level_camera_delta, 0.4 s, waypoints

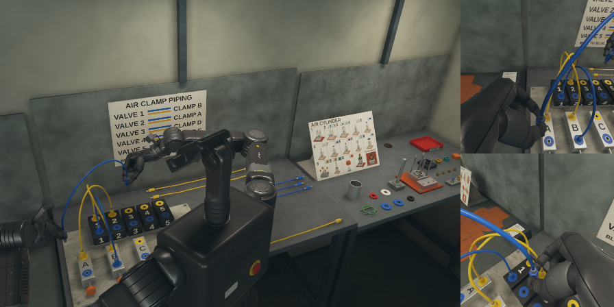R -325 838 1175, -35 79 -51, -83 0 56, 1, tips 14 36 124, 16 60 126, 7 45 62, -10 43 56, -22 42 50. L -455 838 882, 48 79 39, 64 0 -77, 1, tips 14 -37 123, 15 -61 125, 7 -46 62, -10 -44 56, -22 -42 51. Base. Camera 1110, 3 52 86, 100 -5 0

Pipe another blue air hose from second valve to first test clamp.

R482597487501500499499t501517494i503484494m500500500r500500500l501499501 L513620518501498500499t501487495i502514495m500500500r500500500l500500500 B500500500
